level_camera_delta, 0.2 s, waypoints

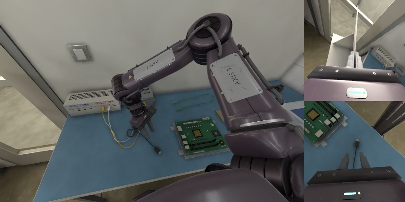R -8 506 273, 36 88 -31, -53 -9 -85, 33. L -676 220 28, -30 63 71, 72 -34 61, 3. Base. Head -25 46. Camera 598, 0 72 69, 100 0 0

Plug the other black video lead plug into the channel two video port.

R509508484498522488500 L500499500500500500497 B500500500
